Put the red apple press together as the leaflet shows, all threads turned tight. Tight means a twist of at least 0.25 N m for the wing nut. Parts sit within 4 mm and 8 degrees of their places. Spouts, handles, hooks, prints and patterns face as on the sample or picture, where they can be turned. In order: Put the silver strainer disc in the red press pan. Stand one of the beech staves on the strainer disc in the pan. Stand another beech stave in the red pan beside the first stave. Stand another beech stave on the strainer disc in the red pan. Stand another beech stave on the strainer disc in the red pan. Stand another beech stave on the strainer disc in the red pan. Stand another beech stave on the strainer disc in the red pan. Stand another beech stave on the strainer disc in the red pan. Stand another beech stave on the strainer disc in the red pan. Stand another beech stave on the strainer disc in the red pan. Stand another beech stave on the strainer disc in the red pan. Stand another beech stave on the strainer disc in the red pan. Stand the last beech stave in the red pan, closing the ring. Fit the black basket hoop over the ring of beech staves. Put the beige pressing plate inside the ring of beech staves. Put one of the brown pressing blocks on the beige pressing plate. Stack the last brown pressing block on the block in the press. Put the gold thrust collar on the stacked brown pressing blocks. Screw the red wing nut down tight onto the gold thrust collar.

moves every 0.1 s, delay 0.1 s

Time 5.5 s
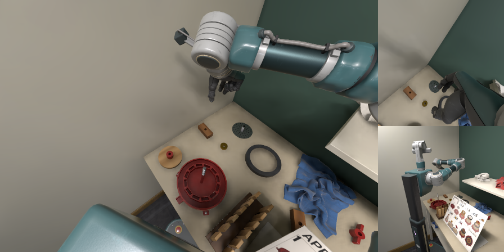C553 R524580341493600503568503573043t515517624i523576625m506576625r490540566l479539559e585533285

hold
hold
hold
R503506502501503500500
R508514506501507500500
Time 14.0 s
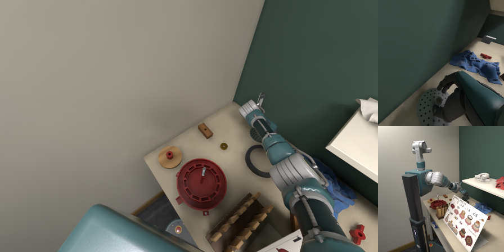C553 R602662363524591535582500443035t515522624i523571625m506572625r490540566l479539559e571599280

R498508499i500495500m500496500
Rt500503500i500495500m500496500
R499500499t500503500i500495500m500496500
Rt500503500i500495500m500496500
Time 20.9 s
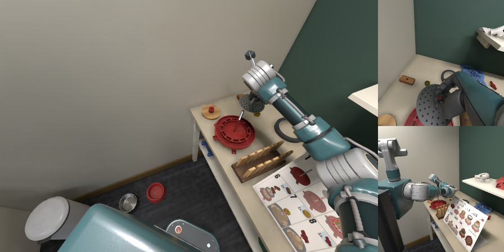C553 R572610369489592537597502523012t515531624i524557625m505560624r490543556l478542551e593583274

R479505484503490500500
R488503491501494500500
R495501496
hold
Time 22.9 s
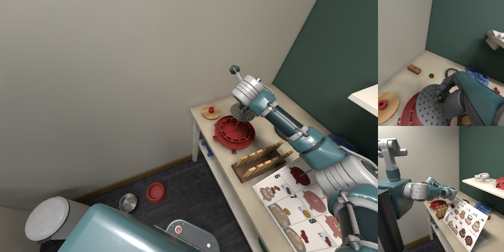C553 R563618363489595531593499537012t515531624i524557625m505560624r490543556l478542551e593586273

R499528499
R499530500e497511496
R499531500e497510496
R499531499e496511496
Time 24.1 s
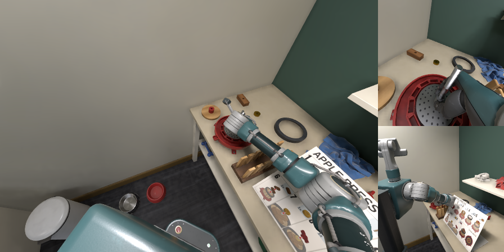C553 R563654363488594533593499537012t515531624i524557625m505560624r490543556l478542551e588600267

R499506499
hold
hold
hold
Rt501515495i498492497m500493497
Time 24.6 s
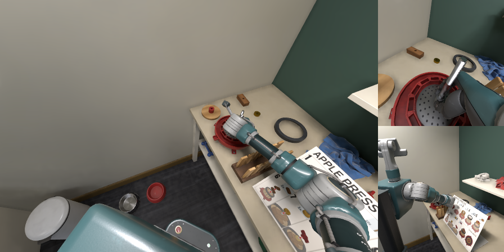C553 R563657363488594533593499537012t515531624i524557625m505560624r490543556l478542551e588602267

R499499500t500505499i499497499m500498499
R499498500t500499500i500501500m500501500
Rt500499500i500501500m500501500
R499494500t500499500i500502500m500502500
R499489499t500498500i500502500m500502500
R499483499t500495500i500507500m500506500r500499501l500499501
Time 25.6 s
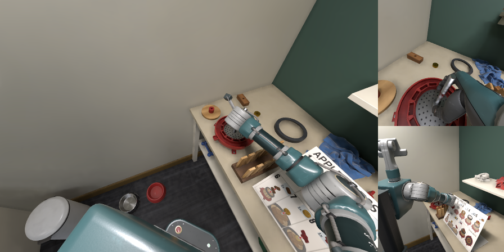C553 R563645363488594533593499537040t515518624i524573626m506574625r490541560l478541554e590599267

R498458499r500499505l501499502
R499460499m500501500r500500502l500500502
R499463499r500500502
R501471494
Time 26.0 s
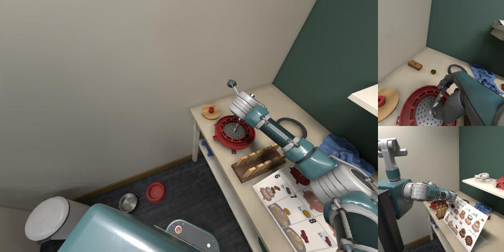C553 R563629363488594533593498537044t515517624i524576626m506576625r490540565l478540558e593592270

R503480488
R505489483e513495490
R505494482l501499500
R503497488
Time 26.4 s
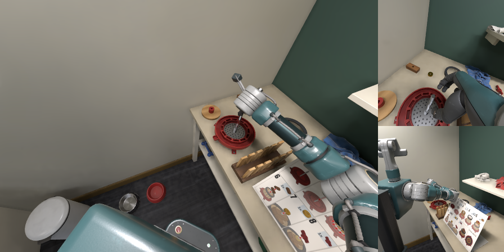C553 R565621358488594533593498537044t515517624i524576626m506576625r490540566l478540559e596589268

hold
hold
hold
hold
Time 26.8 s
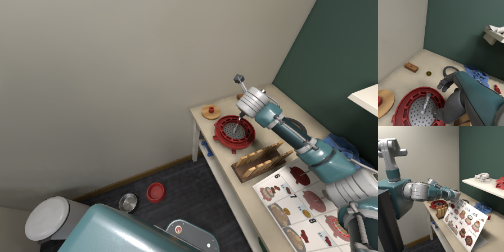C553 R565621356488594533593498537044t515517624i524576626m506576625r490540566l479539559e598589266

hold
Rt500497501i499505501m500496498
Rt500488501i497514501m499480487
Rt500478501i495523500m499472471
Rt501475498i493524497m500473458
Ri494516497m501486463
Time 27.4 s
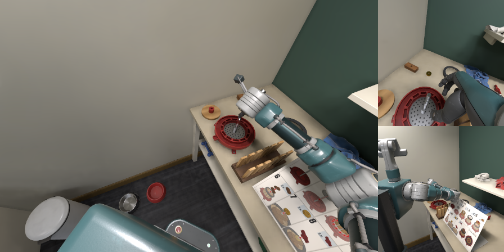C553 R565621356488594533593498537052t515506626i521590627m505558612r490540566l479539559e598589266

Rt500491498m501495481
Rm501498493
Rm500500497
hold
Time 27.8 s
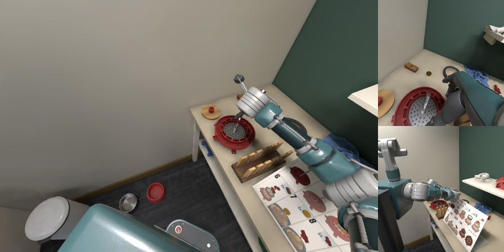C553 R565621356488594533593498537070t515488623i515604624m506543576r490540566l479539559e598589266

R499500498500499500500t501503501i500497501m500501498
R500501496499496499500t501508501i500491501
R502503493498491499500t500511501i500488501
R503505490497486499500t500512500i500490500
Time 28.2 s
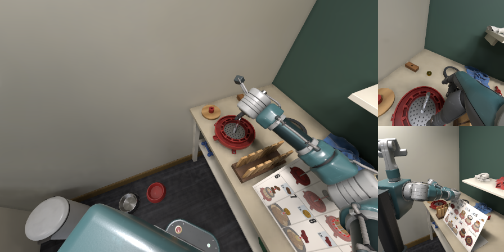C553 R566621355488594532591498540062t515493624i515597626m506544575r490540566l479539559e599589265

R504506487497482498500t500512500
R505506486496480498500t500512500i500494499
R505507485496480497500t500514500i500489500
R504507485497480497500t500512500i500489500e517491478
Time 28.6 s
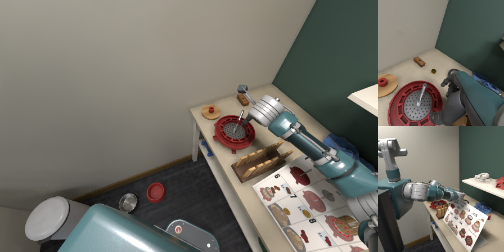C553 R568624349483596522576499565039t515510624i515585626m506544575r490540566l479539559e607587255

R504507485497480497500t500511500i500489500
R505506486497480497500t500509500i500489500
R505507486497480497500t500501500i500496500
R504508485497479496500t501508498i501489498m500500497r500500498l500501498
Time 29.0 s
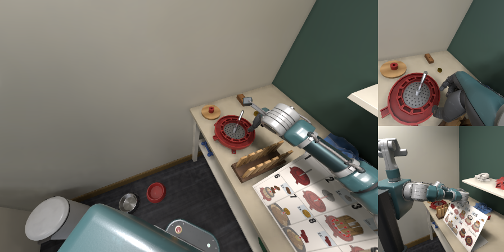C553 R570628343482598513554499584022t515521624i515573626m506544574r490540566l479539559e612584247

R504508485497479496500t500501500i500497500m500500499r501500500l500500501
R504507485498480496500t500503499i500495499r500501500l500500501
R504507486499480496500t500509499i501490498m500500499r500500499l500500499
R504507485499480496500t499500500i500499500m500500501r499500500l501500500
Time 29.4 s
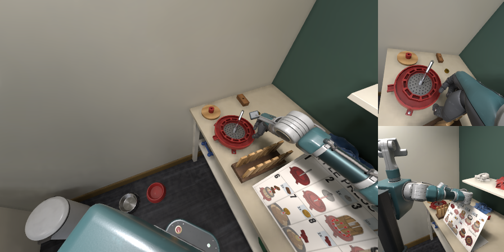C553 R572631337485599505528499596014t516525623i516566624m506544573r490541566l479539559e616581239

R504507485499480495500t500507499i500494499m500500499r500500499l500500499
R503507485499480495500t499495501i498507501m500500502r500500501l500500501e507489486
R503508485499479495500
R504508485499480496500i499506501
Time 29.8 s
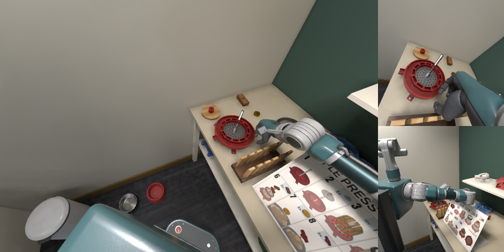C553 R574634331491600501499499600014t515526624i515567625m506544574r490540565l478539559e619577234

R504508484500480496500
R504507485501480496500
R503506486501481496500
R502505488500485496500
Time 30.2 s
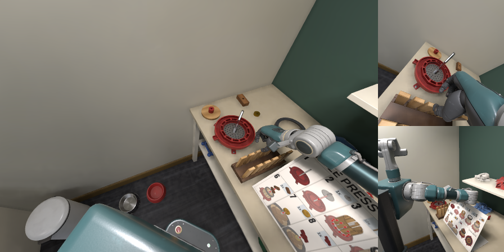C553 R577638325497600500471499596018t515524624i515569625m506544574r490540566l478539559e620575229

R501503492500490497500
R500501496500495499500
R499500498
hold
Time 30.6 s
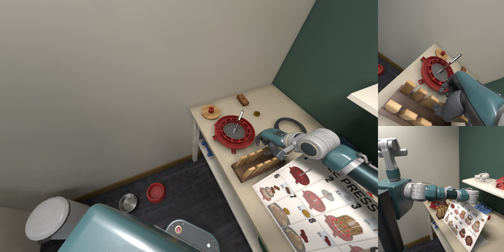C553 R577639323499600500463500593018t515524624i515569625m506544574r490540566l478539559e621574227

hold
hold
hold
R498500500
R498501500
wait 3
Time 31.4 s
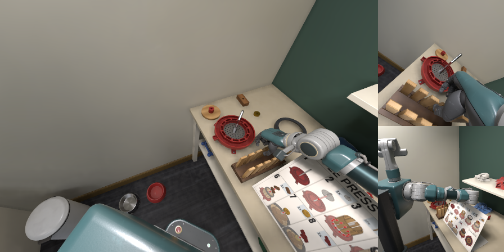C553 R577639323499600500463500593018t515524624i515569625m506544574r490540566l478539559e621574227

R498505499t500503500i500497500
R498512499t500505500i500496500
R498516499i500496500
R499515499t500504500i500495500
R499511500t500504500i500495500
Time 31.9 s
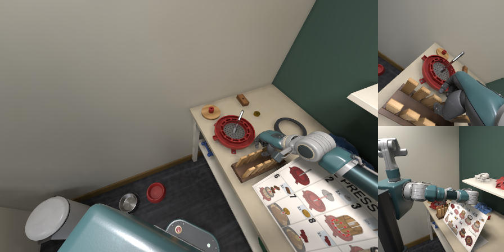C553 R577643323499600500463500593012t515528624i515566625m506544574r490540566l478539559e620576228

R498507500i500495500
R498503499t500504500i500495500
Rt500504500i500495500
Rt500504500i500495500
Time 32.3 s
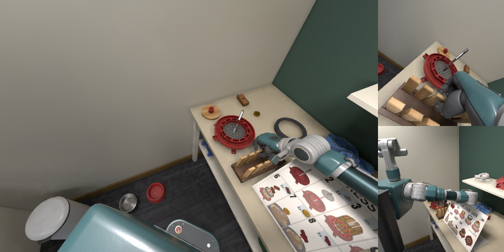C553 R577647323499600500463500593004t515532624i516560626m506544574r490540566l478539559e620578228

Rt500504500i501495500
Rt500504500i501494500
R499498500t501504499i501495498m500500499
R499490500t501509497i502490496m500500497r500500497l501500498
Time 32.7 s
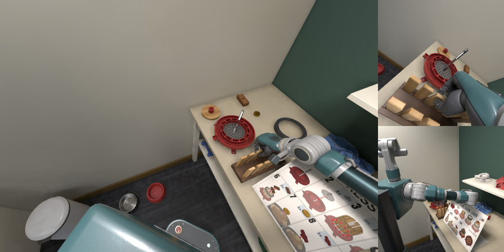C553 R577646323499600500463500593001t515535625i516557626m506544574r490540566l478539559e620578228

R498481501t502514495i503486494
R496475506i502487495m500500497r500500497l501501497e503488504
R492474513t502515495i502486494m500500497r500500497l501500497e501490512
R487469523m500500497r500500497
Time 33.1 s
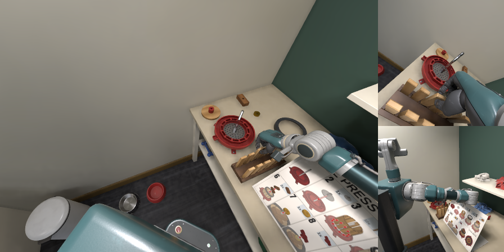C553 R577640324499600500463500593000t515536624i518556626m506544571r490540563l479539557e620575229

R483465532501499500500t502514495m500500497r500500497l500500498
R476464537
R470468537501500500500i501486495m500500497r500501497l500500498
R462475536
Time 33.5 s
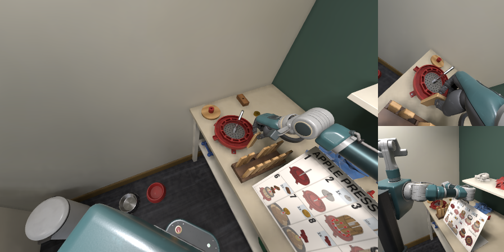C553 R571627336499600501462499592000t515536624i517556625m506544568r490540560l479540554e618573240

R457484535m500500497l500501498
R457495536501500500500t502513496m500500497r499501498e475501546
R462503538
R476512544
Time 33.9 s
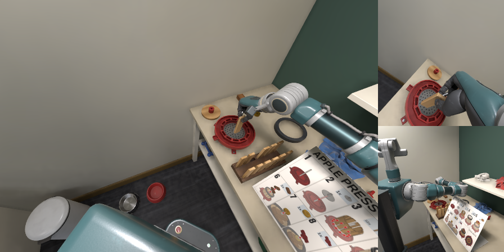C553 R553621353499600501462498593000t515536624i516556626m507544564r490541557l478540552e608573263

R490517548502500500500m500501499r500501499l500501499
R505521549
R514521545
R515517535
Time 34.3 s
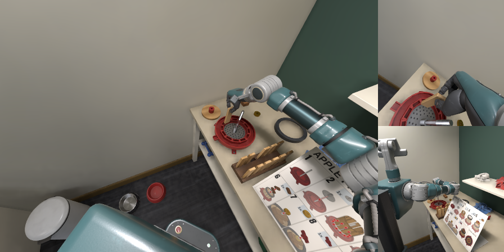C553 R550627370499600502462497593000t515536624i516555626m507545563r490542556l478541551e598575273

R511512524
R506506512
R502502504
hold
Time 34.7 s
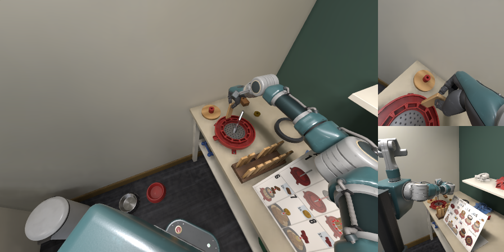C553 R555632381499600503462497593000t515536624i516555626m507545563r490542556l478542551e590578279

hold
R500501496501501500500
R501502494501502500500
R501503494500503500500
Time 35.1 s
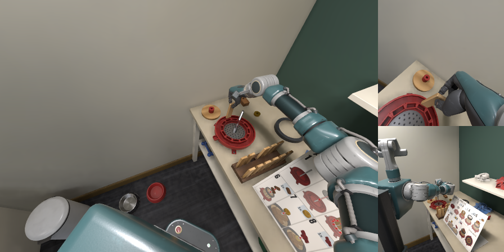C553 R555633381498600504463496593000t515536624i516555626m507545563r490542556l478542551e591578278

R500503495500503500500
R499504497
R499504499
R499506500e498500501
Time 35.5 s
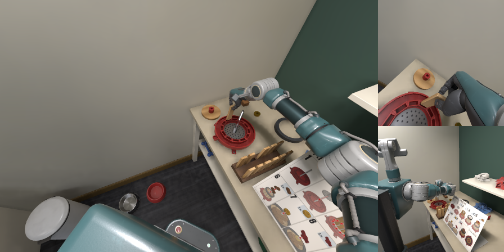C553 R556634379498600504466496594000t515536624i516555626m507545563r490542556l478542551e592579277

R498508499
R499509499
R499509499
R499509499
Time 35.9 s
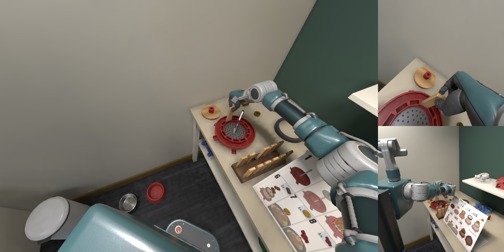C553 R556638379498600504466496594000t515536624i516555626m507545563r490542556l478542551e591580278

R498508499
hold
hold
R499501499
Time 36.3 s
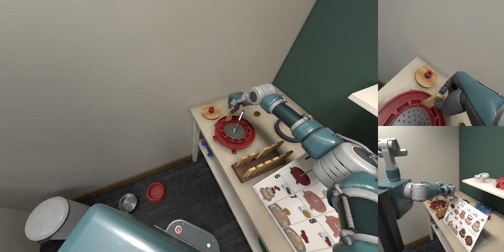C553 R556640380498600504466496594000t515536624i516555626m507545563r490542556l478542551e591581278

hold
Rt502511497i502489496r500501500
R499500499t501504499i501496499r500501500
Rt500499500i500501500r500499500
R499499499t500499500i500501500r500499500
Rt500498500i500502500
R499498499t500498500i499502500
R499495499t500494500i499507500m500500502r500500501l500499501
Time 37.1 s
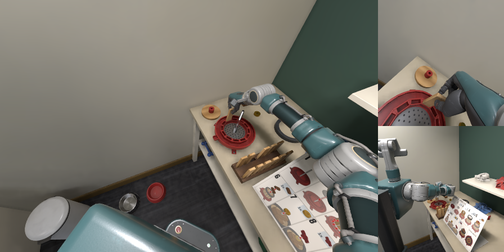C553 R556640379498600504466496594003t515533624i516558626m507545563r490542556l478542551e591581277

R499488499t500489500i499512500r500498503l500499504
R500481500t500492500m500499507r500499506l500499503
R504482503500500499500m500499504l501499505
R511488504500500498500m500499507r500500503l501499504
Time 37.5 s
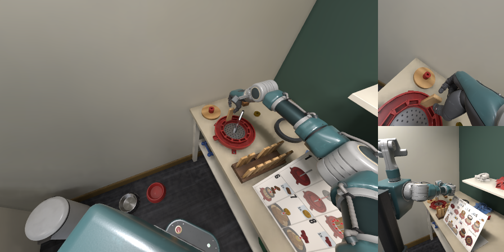C553 R556635380498600504466496594017t515524624i515569626m507544567r490540560l478540554e592579277

R520494499500500497500m500500505r500500502l501499504
R527498489501499496500m500500505r500500502
R531499475502499495500r500500502e526497477
R531500463502499494500r500500502l500500501e533495467
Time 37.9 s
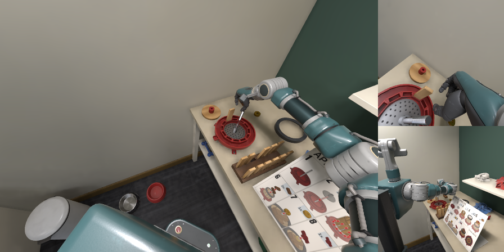C553 R566633378503600505465497594018t515524624i515570626m507544573r490541564l479539559e595577275

R529499456501499494500r500500502
R525501454501499495500
R521502453501500495500
R519503451501500495500
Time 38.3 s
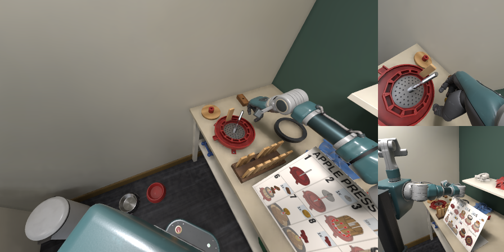C553 R579633358512599508464497593018t515524624i515570626m507544574r490540566l479539559e611576256

R516505449500499494500
R513507449500499495500
R508509451501499495500
R506509454501500495500
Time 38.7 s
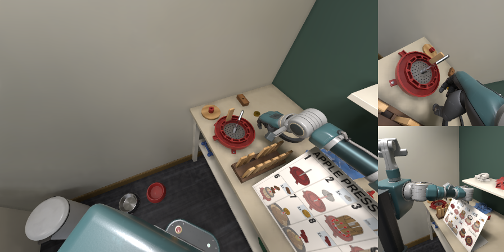C553 R585636338519598509463498593018t515524624i515570626m507544574r490541566l479539559e619575237

R502508463500500496500
R500506474500500498500
R499503487500499499500
hold
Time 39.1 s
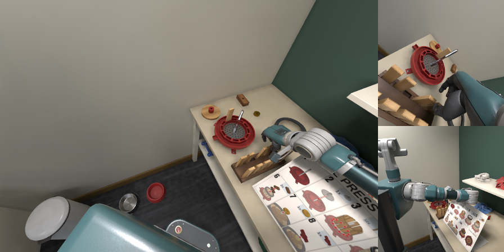C553 R586639327523597510463499593018t515524624i515570626m507544574r490541566l479539559e621575228

hold
hold
hold
hold
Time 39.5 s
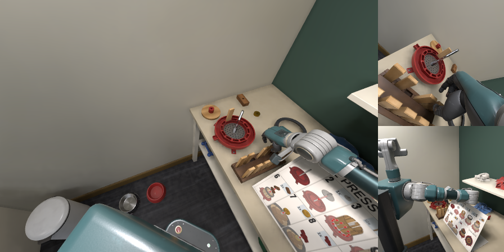C553 R586639326523597510462499593018t515524624i515570626m507544574r490541566l479539559e621574227

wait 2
R498506499t500505500i500493499
R498512499
R498516499t500505500i500493500e499503503
R499515499t500504500i500495500
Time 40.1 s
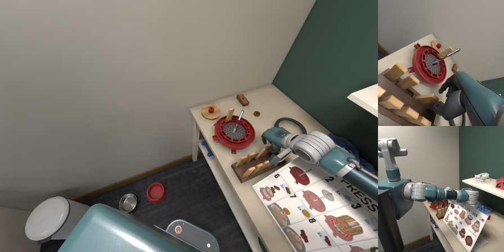C553 R586642326523597510462499593011t515528624i515564625m507544574r490541566l479539559e620576228

R499511500t500504500i500496500
R498507499t500504500i501494500
R498504499t500504500
Rt500505500i501495500
